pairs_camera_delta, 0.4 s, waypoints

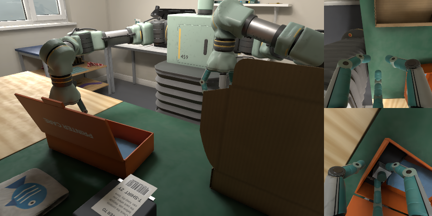R -313 59 745, -4 89 45, 89 23 -38, 50, tips 0 -42 147, 24 15 148, -26 13 148. L 179 -34 703, -1 90 43, -10 42 -90, 41, tips 0 28 146, 25 -14 146, -25 -14 146. Camera 431, 1 -90 -43

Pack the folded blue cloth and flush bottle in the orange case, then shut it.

R: position x=+6 y=-45 z=-27 rotation rx=-1.3 ry=-10.2 rz=-0.6 grip=+34 thumb thumb_x=+0 thumb_y=-10 thumb_z=+0 index index_x=+18 index_y=+9 index_z=-1 middle middle_x=-17 middle_y=+11 middle_z=-1 | L: position x=+0 y=+0 z=+0 rotation rx=+0.0 ry=+0.0 rz=+0.1 grip=+1 thumb thumb_x=+0 thumb_y=+0 thumb_z=+0 index index_x=+0 index_y=+0 index_z=+0 middle middle_x=+0 middle_y=+0 middle_z=+0
